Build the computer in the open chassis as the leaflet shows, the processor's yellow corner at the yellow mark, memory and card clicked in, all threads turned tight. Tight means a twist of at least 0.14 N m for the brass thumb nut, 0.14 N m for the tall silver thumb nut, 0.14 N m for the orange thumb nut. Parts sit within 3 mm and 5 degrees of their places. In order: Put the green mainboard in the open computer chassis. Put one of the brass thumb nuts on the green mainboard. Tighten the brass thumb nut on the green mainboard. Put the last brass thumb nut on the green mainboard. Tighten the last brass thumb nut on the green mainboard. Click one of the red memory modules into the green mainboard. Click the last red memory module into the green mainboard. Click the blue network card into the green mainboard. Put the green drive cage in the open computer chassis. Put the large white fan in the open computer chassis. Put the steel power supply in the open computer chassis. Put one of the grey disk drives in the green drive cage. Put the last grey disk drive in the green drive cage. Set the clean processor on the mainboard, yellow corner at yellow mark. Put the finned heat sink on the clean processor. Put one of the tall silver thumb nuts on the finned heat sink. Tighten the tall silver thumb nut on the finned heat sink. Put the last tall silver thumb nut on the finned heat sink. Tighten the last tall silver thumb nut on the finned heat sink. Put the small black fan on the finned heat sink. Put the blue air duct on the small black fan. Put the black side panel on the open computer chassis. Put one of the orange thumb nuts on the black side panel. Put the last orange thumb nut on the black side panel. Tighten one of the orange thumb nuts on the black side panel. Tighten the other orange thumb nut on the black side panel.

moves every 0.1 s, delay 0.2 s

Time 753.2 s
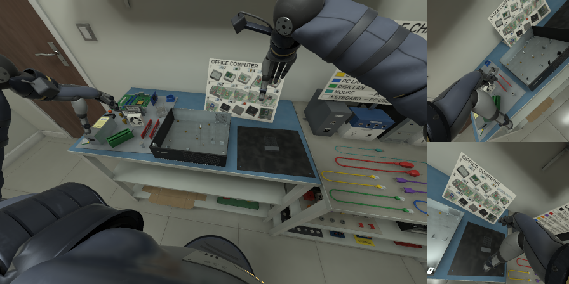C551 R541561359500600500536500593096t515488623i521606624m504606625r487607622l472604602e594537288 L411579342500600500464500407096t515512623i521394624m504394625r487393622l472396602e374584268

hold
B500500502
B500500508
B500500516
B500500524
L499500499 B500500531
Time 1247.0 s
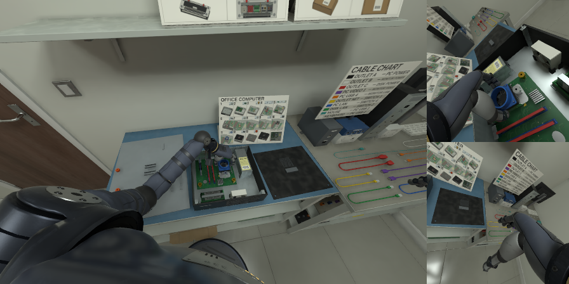C551 R629591280500600500536500593096t515488623i521606624m504606625r487607622l472604602e627552177 L514664352498600503401499489065t514493625i524413626m507414626r490460566l478461560e439629293

L500494500
L499491500
L499490500
L500492500
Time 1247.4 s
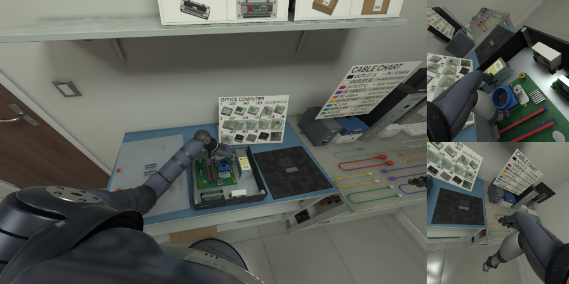C551 R629591280500600500536500593096t515488623i521606624m504606625r487607622l472604602e627552177 L514661352498600503401499489064t515493625i524413626m507414626r490460566l478461560e439628294

L500494500
hold
hold
hold
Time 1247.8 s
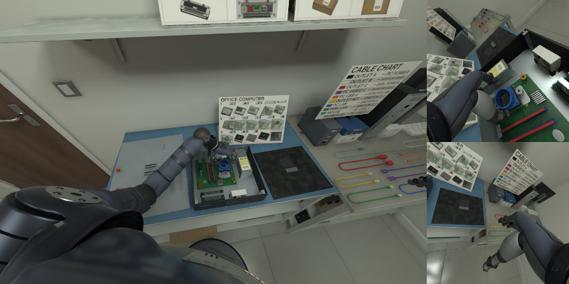C551 R629591280500600500536500593096t515488623i521606624m504606625r487607622l472604602e627552177 L514659352498600503401499489064t515493625i524413626m507414626r490460566l478461560e439628295

hold
Ri501500500r500492501l500499501
Ri502500500m501500500r500462496l502480507
Ri502500500m502500500r502437471l505448498
Rm502500500r502447450l507438471
Rr502474451l505459452
Rr501495473l502486462
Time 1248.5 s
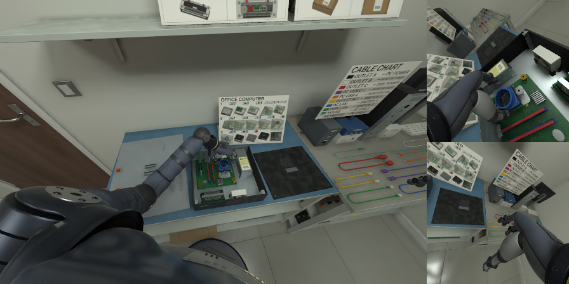C551 R629591280500600500536500593096t515488623i523605624m505606625r488553606l475565607e627552177 L514659352498600503401499489064t515493625i524413626m507414626r490460566l478461560e439628295

Rl500500483
hold
Rr500501499l500501497
R497500502501500502500l501500498
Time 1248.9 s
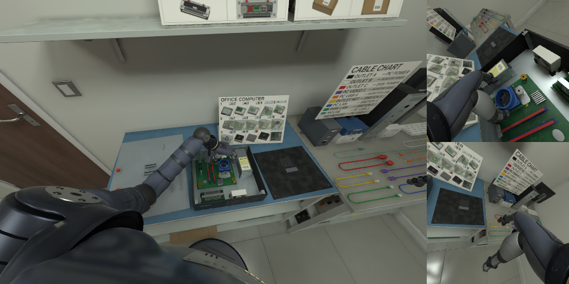C551 R629591280500600500536500593096t515488623i523606624m506606625r490539567l478538561e627552177 L514659352498600503401499489064t515493625i524413626m507414626r490460566l478461560e439628295

R493501505502500505500l501500499
R488502508502500508500
R483502512503501512500
R478501515504501516500
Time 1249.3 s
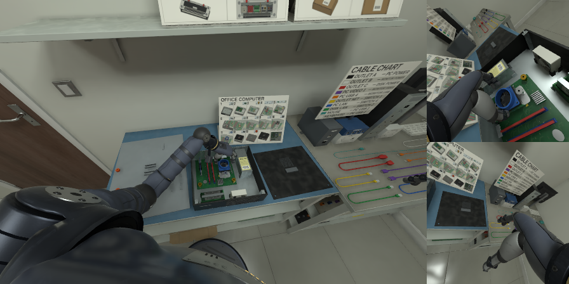C551 R626592282493600502536501593096t515488623i523606624m506606625r490540567l479539560e628552178 L514659352498600503401499489064t515493625i524413626m507414626r490460566l478461560e439628295

R474499518505502520500
R470497520506503523500
R468495522506504527500
R466492524505505531500
